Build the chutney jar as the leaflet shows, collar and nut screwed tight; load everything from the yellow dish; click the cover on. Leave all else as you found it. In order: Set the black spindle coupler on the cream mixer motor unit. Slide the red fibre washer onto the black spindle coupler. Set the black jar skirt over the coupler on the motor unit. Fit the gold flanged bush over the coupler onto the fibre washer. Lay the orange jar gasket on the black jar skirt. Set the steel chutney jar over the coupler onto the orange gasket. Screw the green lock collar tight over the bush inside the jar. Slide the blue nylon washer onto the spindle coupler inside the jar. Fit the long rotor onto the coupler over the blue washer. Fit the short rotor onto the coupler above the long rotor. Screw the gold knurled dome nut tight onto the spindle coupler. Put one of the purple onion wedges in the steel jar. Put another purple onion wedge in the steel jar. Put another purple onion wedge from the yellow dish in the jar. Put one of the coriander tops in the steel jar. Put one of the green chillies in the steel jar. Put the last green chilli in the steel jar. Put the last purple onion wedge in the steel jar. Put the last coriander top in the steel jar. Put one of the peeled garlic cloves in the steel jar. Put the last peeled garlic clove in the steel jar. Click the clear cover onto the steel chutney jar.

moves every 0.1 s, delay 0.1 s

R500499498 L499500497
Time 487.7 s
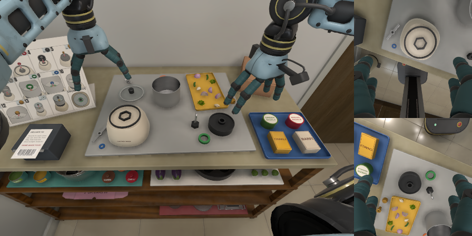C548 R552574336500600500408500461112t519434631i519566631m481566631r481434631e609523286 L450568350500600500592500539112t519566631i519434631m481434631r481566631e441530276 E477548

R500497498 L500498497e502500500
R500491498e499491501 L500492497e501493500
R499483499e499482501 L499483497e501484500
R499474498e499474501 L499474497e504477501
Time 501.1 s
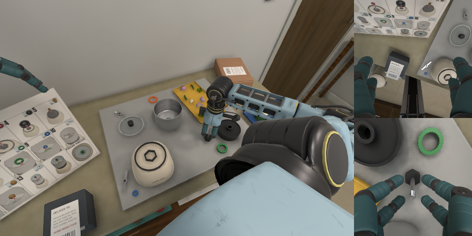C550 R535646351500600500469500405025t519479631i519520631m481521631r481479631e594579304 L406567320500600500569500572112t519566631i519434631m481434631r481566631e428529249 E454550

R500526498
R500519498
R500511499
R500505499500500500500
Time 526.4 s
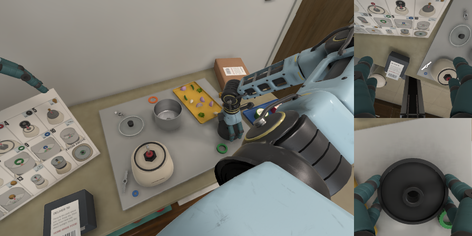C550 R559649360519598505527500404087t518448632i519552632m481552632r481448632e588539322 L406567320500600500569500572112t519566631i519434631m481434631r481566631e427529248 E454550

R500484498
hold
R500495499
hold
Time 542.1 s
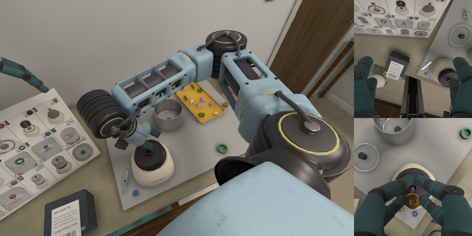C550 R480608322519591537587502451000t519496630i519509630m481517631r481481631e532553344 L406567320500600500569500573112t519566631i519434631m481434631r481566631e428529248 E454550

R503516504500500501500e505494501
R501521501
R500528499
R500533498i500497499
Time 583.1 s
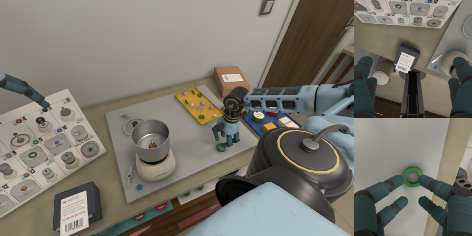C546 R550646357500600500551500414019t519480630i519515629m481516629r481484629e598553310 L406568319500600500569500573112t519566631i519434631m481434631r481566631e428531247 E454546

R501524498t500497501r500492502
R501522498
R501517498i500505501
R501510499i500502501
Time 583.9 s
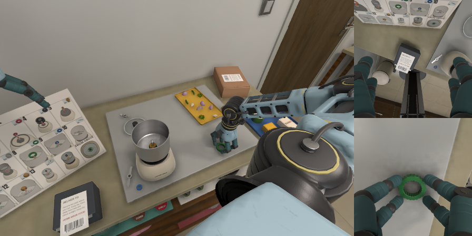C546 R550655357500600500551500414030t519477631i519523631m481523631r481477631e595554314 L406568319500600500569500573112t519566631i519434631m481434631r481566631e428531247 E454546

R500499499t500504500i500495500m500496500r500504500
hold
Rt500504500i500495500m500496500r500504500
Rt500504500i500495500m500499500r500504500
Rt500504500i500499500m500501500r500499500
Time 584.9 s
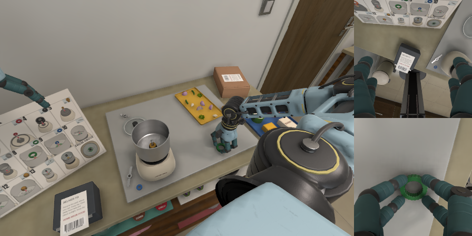C546 R550655357500600500551500414018t519486632i519520632m481522631r481479631e595554314 L406568319500600500569500573112t519566631i519434631m481434631r481566631e428531247 E454546

Rt500506499
Rt500507499
Rt500507499
Rt500507499
Rt500504498i500493498m500495499r500505499
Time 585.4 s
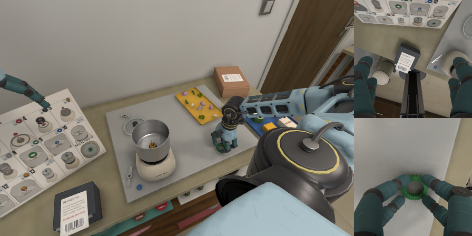C546 R550654357500600500551500414013t519490632i519520632m481522631r481479631e595554314 L406568319500600500569500573112t519566631i519434631m481434631r481566631e428531247 E454546

Rt500506496i500488496m500489497r500511497
Rt499509495i500485494m500485495r500514495
Ri500487495m500487496
Rr500508497
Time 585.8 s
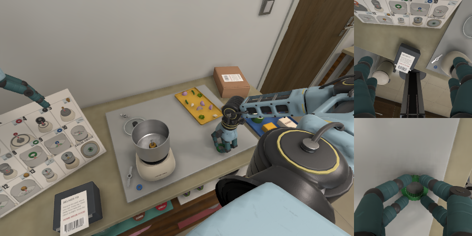C546 R550654357500600500551500414009t519491631i519516630m481519630r481485630e595554314 L406568319500600500569500573112t519566631i519434631m481434631r481566631e428531248 E454546

R500497499
R500493499
R500486498
R500480498t499506498i500492498m500492498r500504499
R500479498
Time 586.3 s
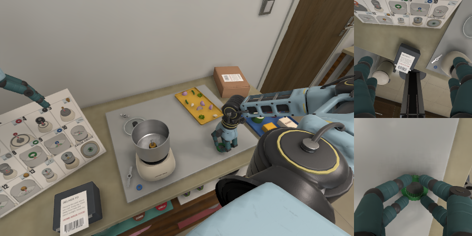C546 R550652357500600500551500414009t519491631i519516630m481519630r481485630e596554312 L406568319500600500569500573112t519566631i519434631m481434631r481566631e428531247 E454546

R500482498
R500488499r500505498
hold
hold
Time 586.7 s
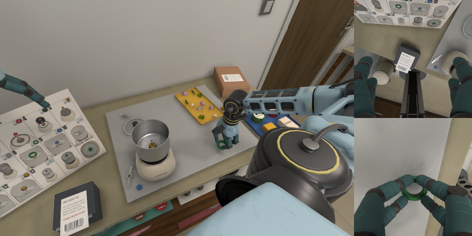C546 R550647357500600500551500414003t519493630i519512630m481520631r481484630e598553310 L406568319500600500569500573112t519566631i519434631m481434631r481566631e428531248 E454546

hold
hold
R497492498500496500500
R493485498500490500500
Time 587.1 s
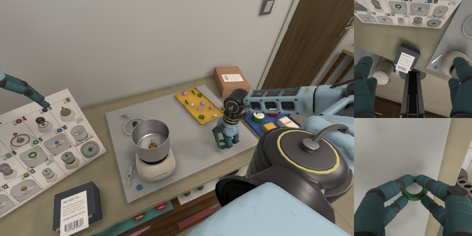C546 R550646357500600500552500414003t519493630i519513630m481520631r481484630e598553310 L406568319500600500569500573112t519566631i519434631m481434631r481566631e428531247 E454546

R484478499500479500500e499502501
R475473499500467500500e497502506
R467469499500457500500e493502511
R463467499500450500500e491501515
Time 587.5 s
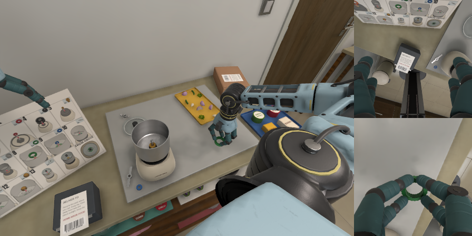C546 R544639357500600500574500433003t519494630i519513630m481520631r481484630e597554311 L406568319500600500569500573112t519566631i519434631m481434631r481566631e428531247 E454546

R461466499501446500500t499505497i500494497m500489496r500508497
R460466498501444500500t499506497i500492497m500488496r500509497
R460465496500444500500m500487496r500510496
R460465495500444500500
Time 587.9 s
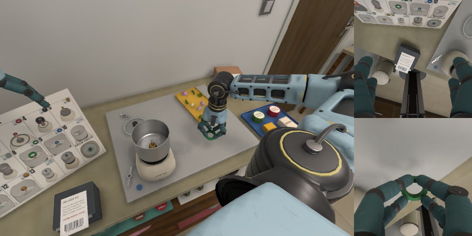C546 R532628357500600501599500486003t519494630i519512630m481520631r481484630e594553316 L406568319500600500569500572112t519566631i519434631m481434631r481566631e428531247 E454546

R460465494500444500500
R461465493500443500500
R461465492500443499500
R462465490500443499500
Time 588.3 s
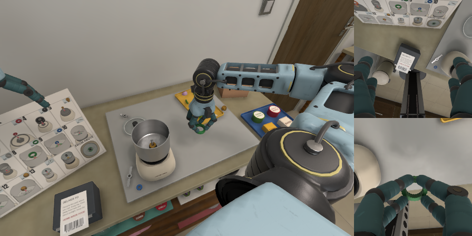C546 R519617355500600501589500546003t519494630i519512630m481520631r481484630e588553322 L406568319500600500569500573112t519566631i519434631m481434631r481566631e428531247 E454546

R462465488500443500500
R462465487500443500500
R463466485500443500500
R463468483500443500500
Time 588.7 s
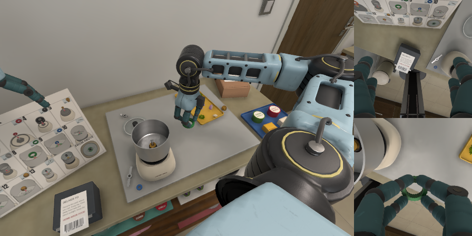C546 R507607352500600501546499589003t519494630i519512630m481520631r481484630e581552329 L406568319500600500569500573112t519566631i519434631m481434631r481566631e428531247 E454546

R463474482500442499500e471492520 Le500501501
R463480480501441499500e469491519
R463488479501440499500e468491518
R463494477500440499500e467494517
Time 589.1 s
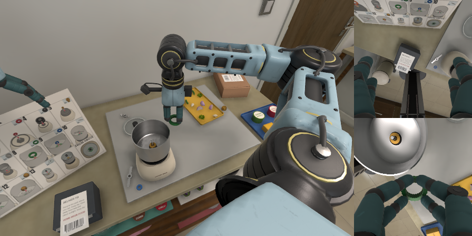C546 R496600347500600502484498599003t519494630i519512630m481520631r481484630e571550335 L406568319500600500569500573112t519566631i519434631m481434631r481566631e428531247 E454546

R464504477500441499500e467496515
R466513477500443499500e467500514
R470521479500450500500e471503511
R475525482500458500500e475503508
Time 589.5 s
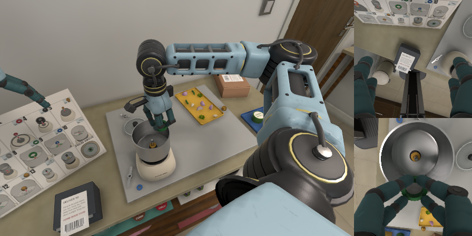C546 R485603340501600502430499571003t519494630i519512630m481520631r481484630e561549340 L406568319500600500569500573112t519566631i519434631m481434631r481566631e428531247 E454546

R483525486500470500500
R490521491500481500500
R495514494
Rt499504498i500496498m500491497r500506498
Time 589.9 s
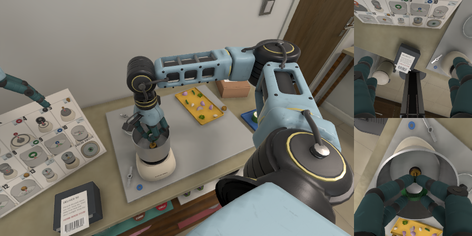C546 R481610337500600502413499550003t519494630i519512630m481520631r481484630e557550341 L406568319500600500569500573112t519566631i519434631m481434631r481566631e428531247 E454546

hold
hold
Rt499504499
hold
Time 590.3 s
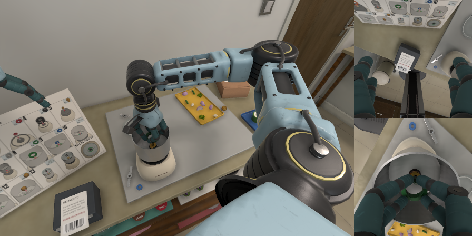C546 R480611337500600502413499549003t519494630i519512630m481520631r481484630e556550341 L406568319500600500569500573112t519566631i519434631m481434631r481566631e428531247 E454546

R500501499
R500508499
R499517499i500498500m500495499r500504499
R499524499501500501500t500503499i500497499m500497499r500503499
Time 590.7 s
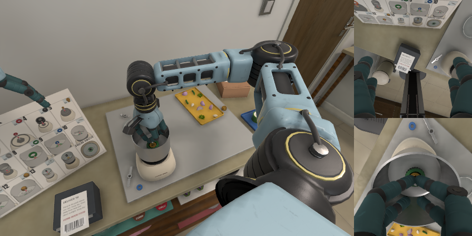C546 R480613337500600502413499549000t518496629i519510629m481512628r481489629e556551341 L406568319500600500569500573112t519566631i519434631m481434631r481566631e428531247 E454546

R498526499t500500502i500500503m500501503r500500503
R499523499
R499518499i500499502m500500502r500500502
R500514499i500496500m500497501r500504501
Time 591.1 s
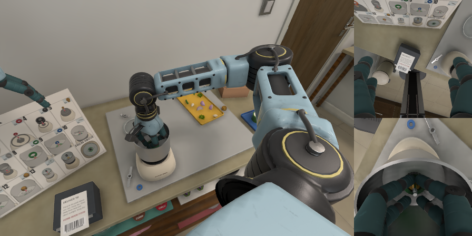C546 R480621337499600503413498549000t518496631i519511631m481513631r481489631e556553341 L406568319500600500569500573112t519566631i519434631m481434631r481566631e428531247 E454546

R500510498i500494500m500495500r500505500
Ri500494500m500495500r500505500
Rm500495500r500504500
Ri500497499r500501500
